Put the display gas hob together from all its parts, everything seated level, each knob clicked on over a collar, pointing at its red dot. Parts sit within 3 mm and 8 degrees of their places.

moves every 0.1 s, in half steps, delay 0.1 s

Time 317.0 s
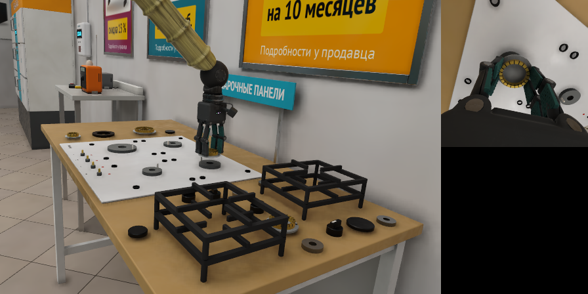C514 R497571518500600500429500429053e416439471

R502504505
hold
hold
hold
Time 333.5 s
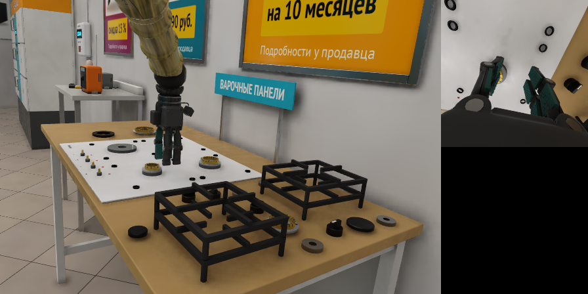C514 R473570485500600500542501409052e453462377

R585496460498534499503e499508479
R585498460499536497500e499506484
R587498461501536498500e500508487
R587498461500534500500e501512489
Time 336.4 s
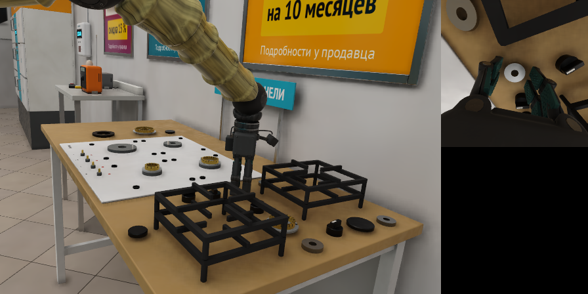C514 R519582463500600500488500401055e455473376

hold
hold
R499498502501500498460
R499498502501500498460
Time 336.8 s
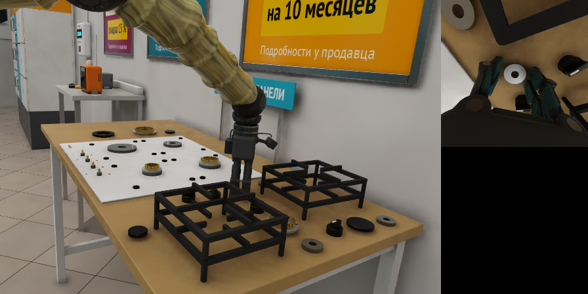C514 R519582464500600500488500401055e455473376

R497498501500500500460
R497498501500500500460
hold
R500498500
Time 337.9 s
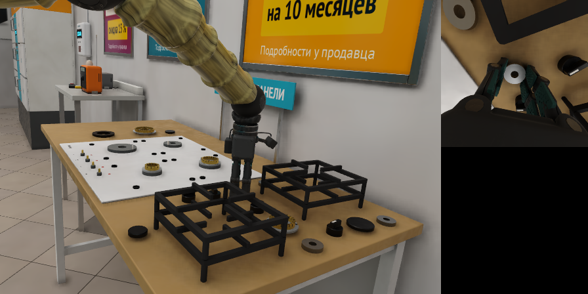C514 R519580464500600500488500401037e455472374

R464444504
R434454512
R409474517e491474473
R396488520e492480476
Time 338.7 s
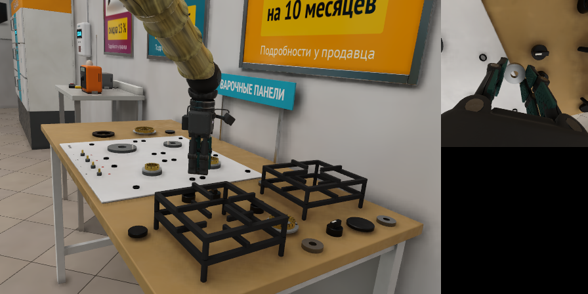C514 R483570470501600500488500401037e451461366

R396502520e497486505
R394502519e497484510
R394500521e499486515
R394502521e501488521
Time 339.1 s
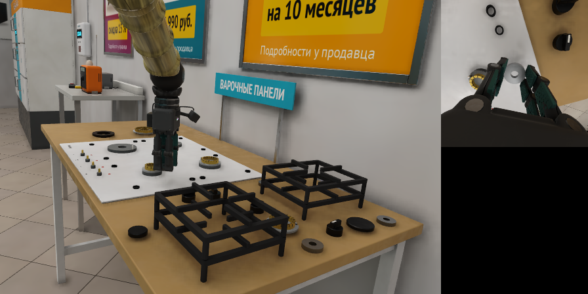C514 R460570474501600500488501401037e450457367

R396504520e501488525
R396504520e502492532
R399504519
R409506517
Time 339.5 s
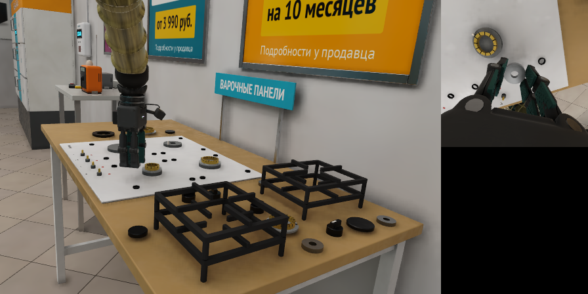C514 R440571478501600500488500401037e451454374

R421508514
R441508511e503502530
R461508507
R475508505
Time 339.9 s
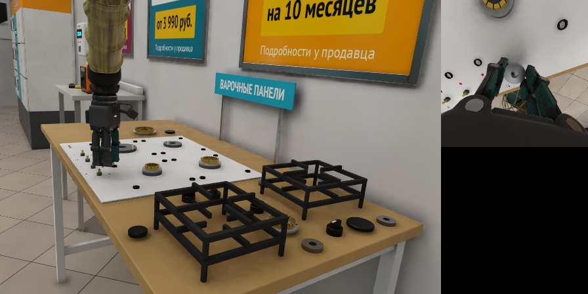C514 R424572480501600500488500401037e451453381

R482506504
R487504503
R495504502
hold
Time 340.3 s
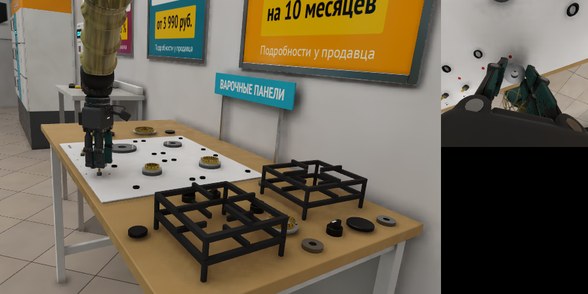C514 R421574481500600500488500401037e451453383

hold
hold
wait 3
R498500499
hold
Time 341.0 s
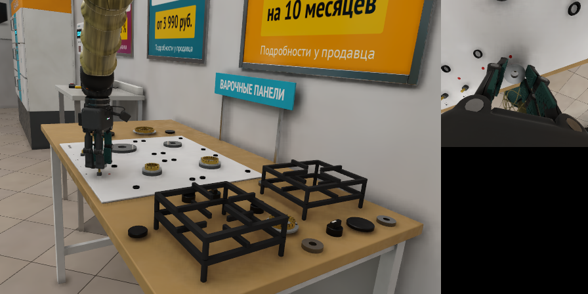C514 R421574481500600500488500401037e451453383

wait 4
R502502501
R503506499
R501510498
R500510500
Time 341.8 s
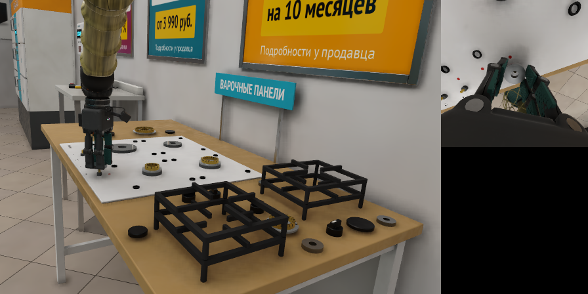C514 R421575481500600500488500401037e452454383

R499510502
R500512500
R498512499
R498512499e504512502
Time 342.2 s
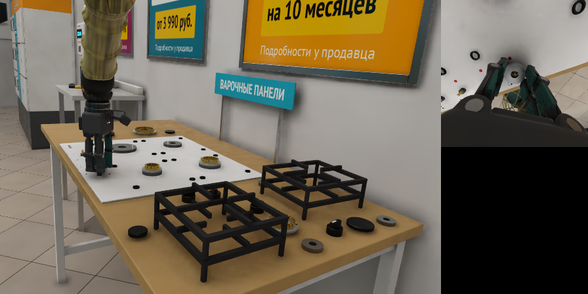C514 R421578481500600500488500401037e452455384

R500510500
R500510500
R499510502
R499508502
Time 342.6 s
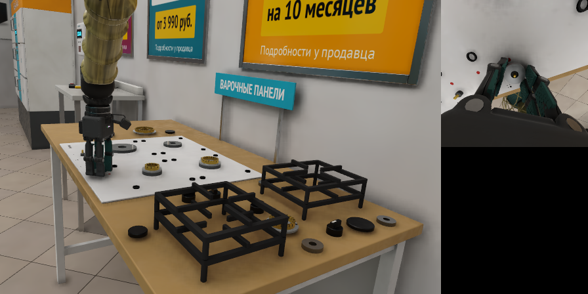C514 R421580481500600500488500401037e453457385

R500504500
hold
hold
R500502500500500500514
R500500500
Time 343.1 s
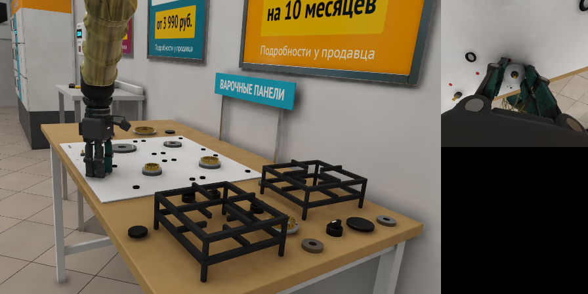C514 R421581481500600500488500401039e453457385

hold
hold
hold
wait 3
R498486499
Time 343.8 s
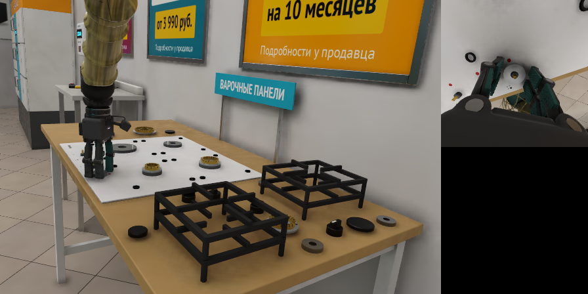C514 R421580481500600500488500401051e453457385

R502472501
R517456502e494484477
R538448501
R566456502499504502500
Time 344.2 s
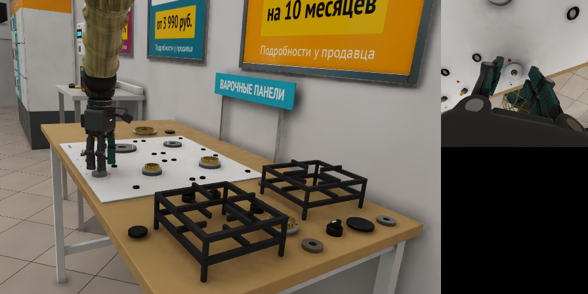C514 R425572481500600500488501401051e451453380

R591468505499510502500e496496471
R602478506500514500500e499506475
R603482505501518498500e499506484
R603484505501518498500e500506491
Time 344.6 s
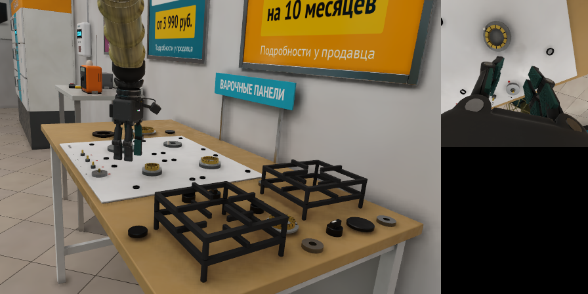C514 R447566482500600500478500402051e451453375

R603484505498518499503e502506496
R603486505498518499500e503508504
R605486505501520498500e504510506
R603484505501520498500
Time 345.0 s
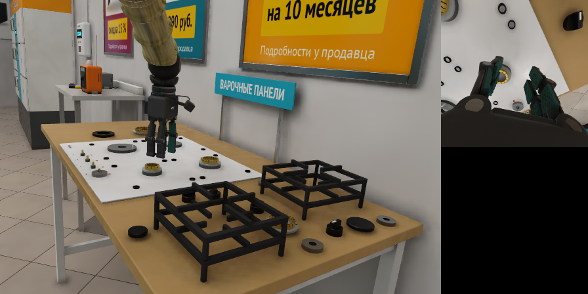C514 R470563483499600500464500407054e451455375

R603484505501518498500
R604484507501518498500e504508522
R604484507499518497500e506514528
R602486506499518497500e507516530
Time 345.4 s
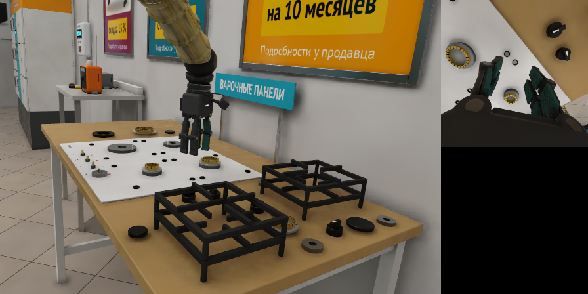C514 R493560484499600500451500413054e452458380

R603486505501520498500e507516535
R603486505501520498500e506516541
R604486507499518497500e505520547
R602488506499516497500e506524555
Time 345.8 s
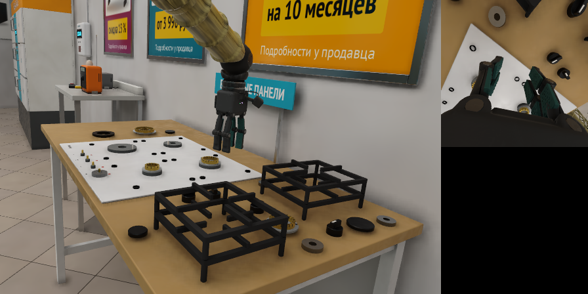C514 R516557485499600500439500421054e454462389

R599492507499514497500e505528561
R589496506499508497500e504532560
R573498505501504498500
R549504504
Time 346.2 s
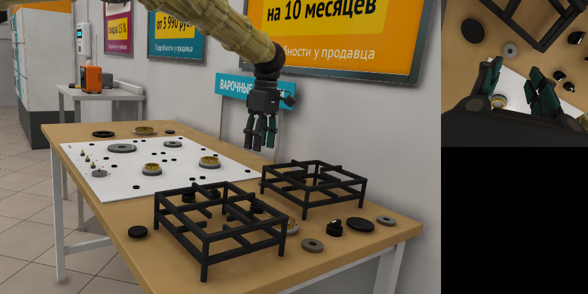C514 R536556486499600500433499425054e455469402

R527508504
R511506501
hold
hold
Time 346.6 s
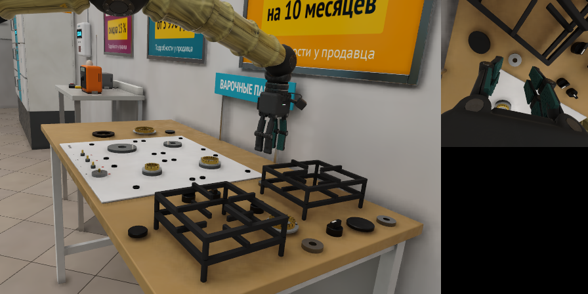C514 R540557486499600500433500425054e455471405

hold
hold
R499510502
R497524501
R497546501
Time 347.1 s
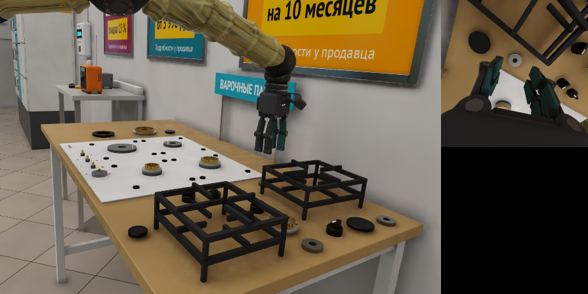C514 R540559486500600500433500425054e455473406

R499562502
R499572502e503540508
R497570501e503542504
R498558499
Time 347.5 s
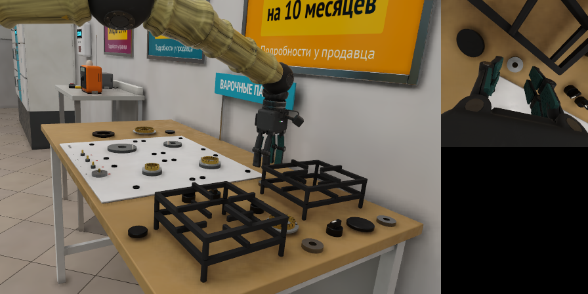C514 R540573486500600500433500425054e456481408

R500544500
R497530501
R497518501
hold
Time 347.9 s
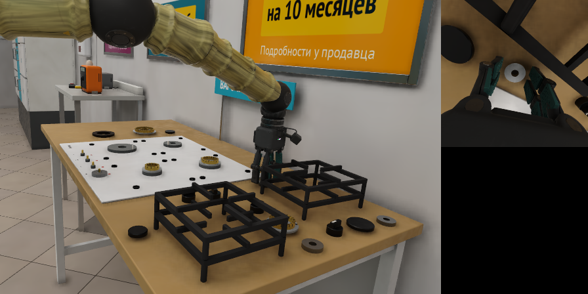C514 R539582486500600500433500425054e456485409

hold
R499498502500500500460
R499500502500500500460
R499500502498500499460
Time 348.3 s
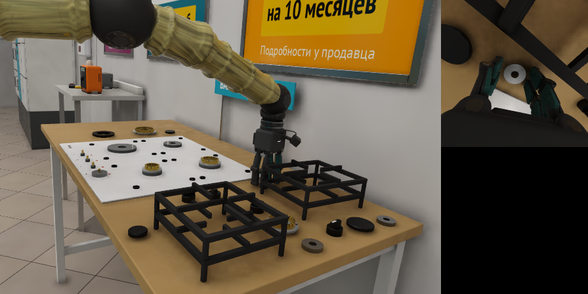C514 R539582486500600500433500425044e456485409

R498500499498500499462
hold
hold
R499498502
hold
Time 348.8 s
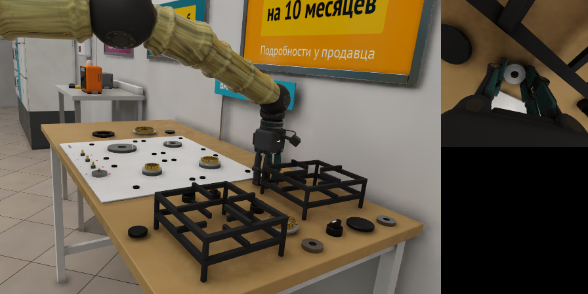C514 R539582486500600500433500425037e456485409

hold
hold
hold
R500486500
R496470500
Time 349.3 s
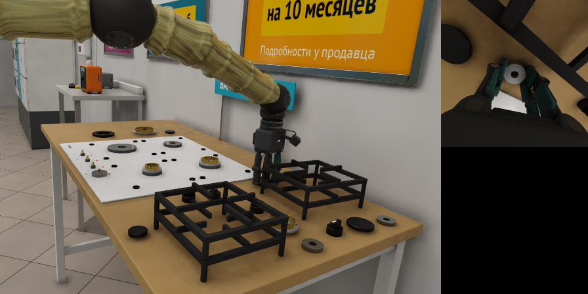C514 R540582486500600500433500425037e456484409

R479452501
R460440504e498450459
R430452505e499446448
R403472507e497448443
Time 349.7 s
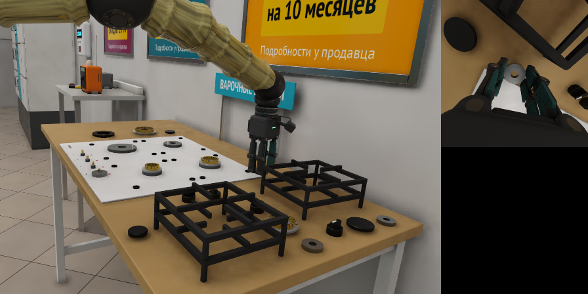C514 R531571487501600500433500425037e456474401

R391486508
R390492510
R389494512
R388496509e493468470
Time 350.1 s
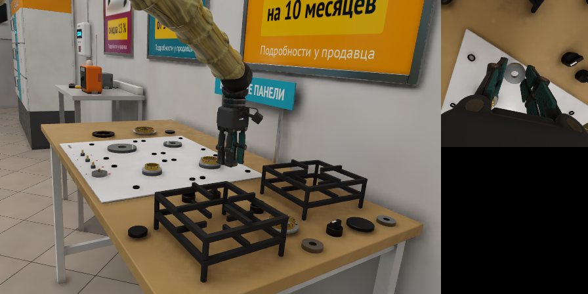C514 R507569489501600500434501425037e454463392

R388496509e494476472
R388498509
R390500510
R390498510e494476495
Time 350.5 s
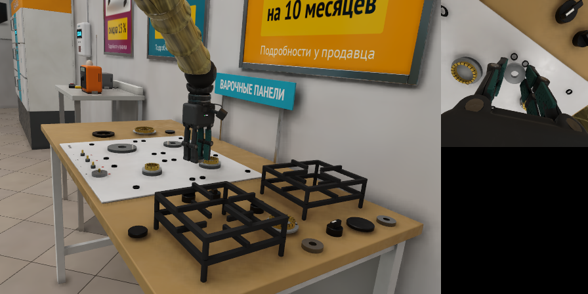C514 R479568491501600500433500425037e452456387

R388498509e495480497
R390498510e494478504
R390500510e494478508
R389498512e494478513
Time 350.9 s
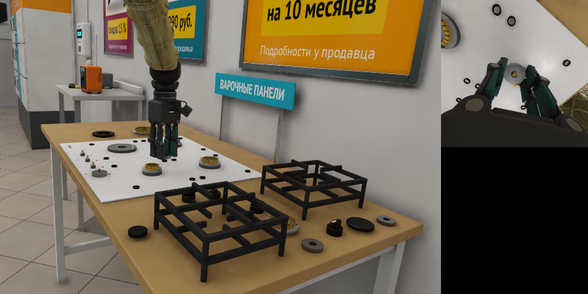C514 R455568493501600500433501425037e451451388

R389498512e494478521
R390500510e493480528
R390504510e494480530
R393506509e495486538
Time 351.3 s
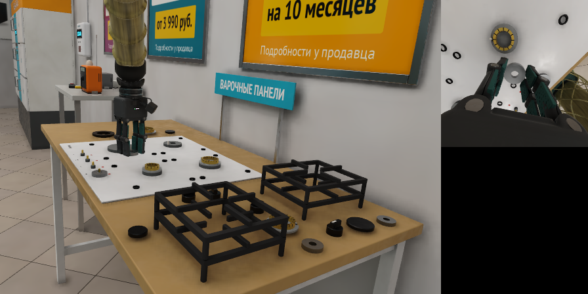C514 R431568495501600500433500425037e449446394

R402510509e496490540
R415514509e496494540
R436516506e496500534
R458516504
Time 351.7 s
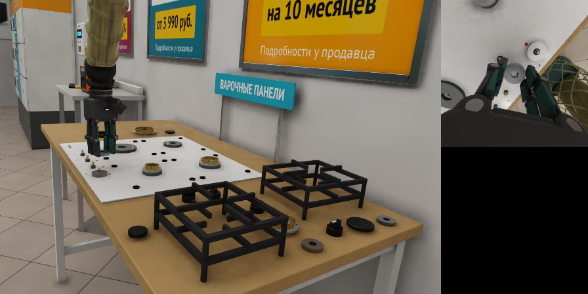C514 R414571496500600500433500425037e448445403

R475516501
R486514502
R493510501
R497506501
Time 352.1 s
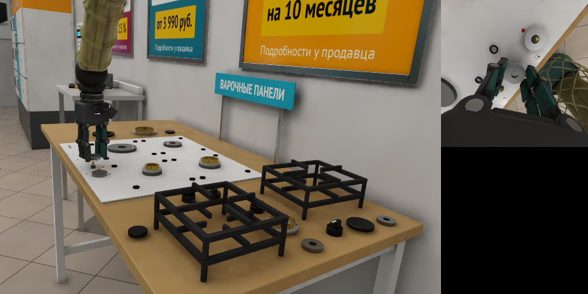C514 R411574496500600500433500425037e448446406

R500504500
R500502500
hold
hold
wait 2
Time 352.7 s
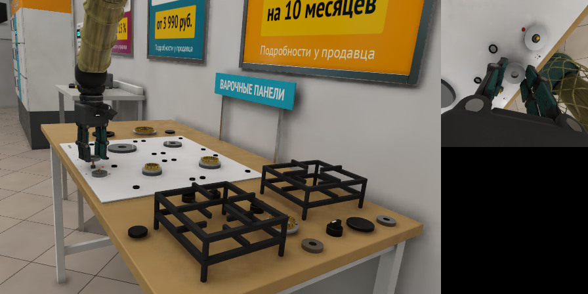C514 R411574496500600500433500425037e448446406

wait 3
R500500500
hold
hold
R501502498
R502504496
R502506496
R501508498
R500510500
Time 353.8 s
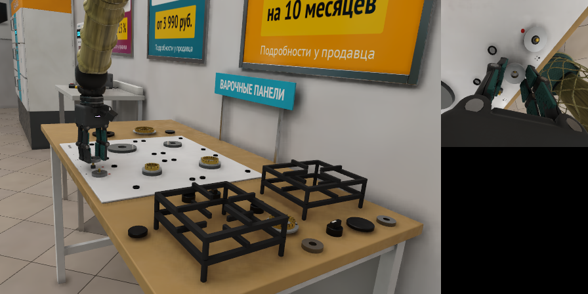C514 R412576496500600500433500425037e448447406

R498512499
R498510499
R500510500
R499510502e504510500
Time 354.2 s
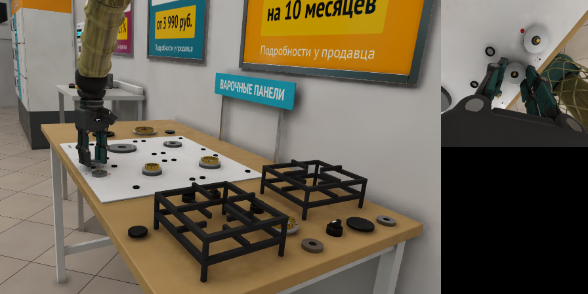C514 R412578495500600500433500425037e449448407

R499510502
R500510500
R500510500
hold
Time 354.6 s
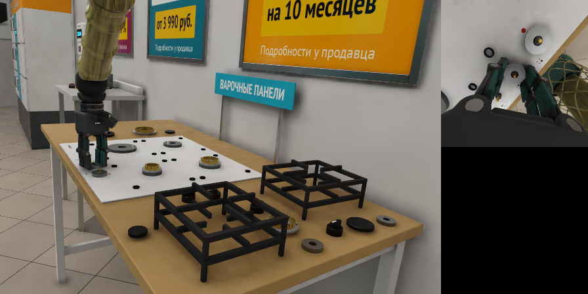C514 R412580495500600500433500425037e449450408

hold
R500502500500500500514
R500500500
hold
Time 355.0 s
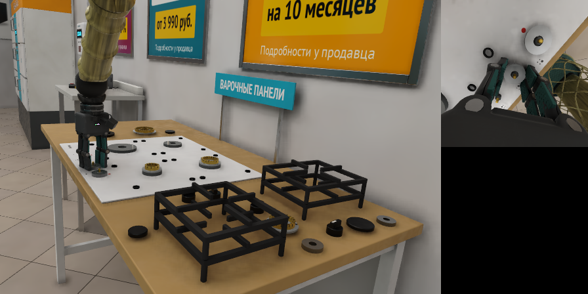C514 R412581495500600500433500425043e449450408

R497498501
hold
hold
hold
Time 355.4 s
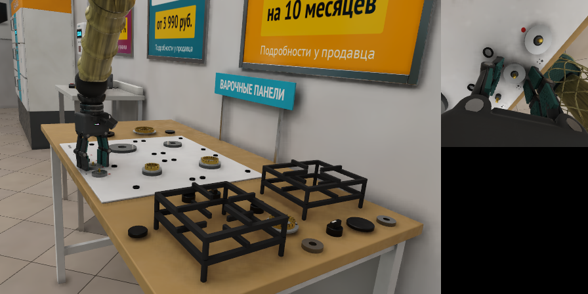C514 R412581496500600500433500425051e449450408

hold
R500486500
R503472499
R518458491e498480463
R539452484e501484445
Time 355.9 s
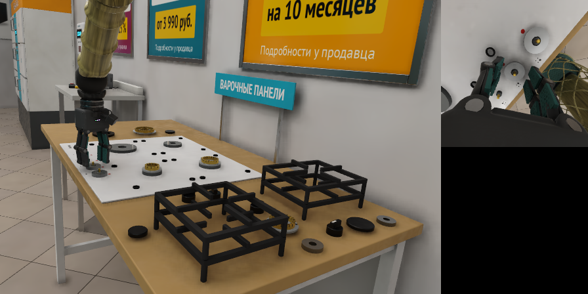C514 R413575495500600500433500425051e449447404

R566464471e503490428
R589482462500500500497e504500421
R596492456e504508421
R598494457e503512428
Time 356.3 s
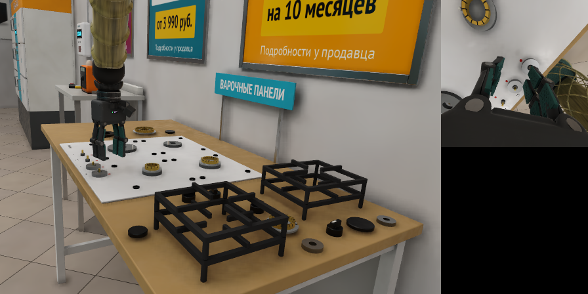C514 R431570487500600500433500425048e449447388

R598496457e502514434
R598498457e500514437
R598498457e498516445
R598498457e498516450
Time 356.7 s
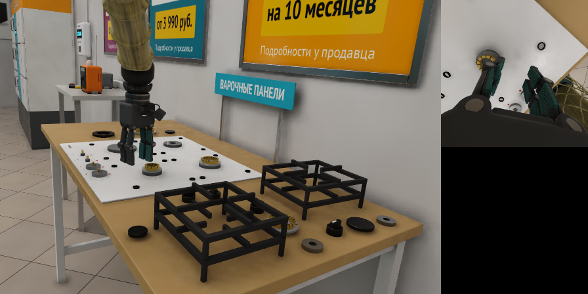C514 R453569477499600500433500425048e449450374

R598496457501500498497e497516456
R598498457e498516463
R598498457e499518470
R597498459e501520476
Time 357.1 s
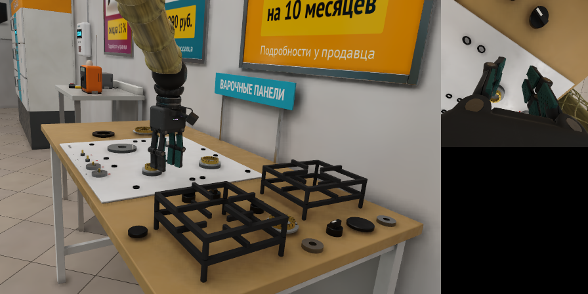C514 R475569468500600501434500425045e449454365

R598502457498500499500e501518480
R595504458e503520486
R583506463e503520490
R569508470e503516495
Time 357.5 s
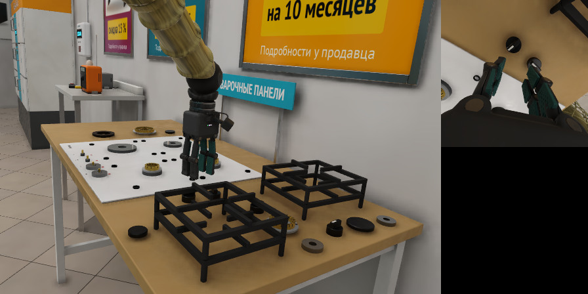C514 R496570459499600500434500425045e450459361

R546510480
R524510492
R508506497
hold
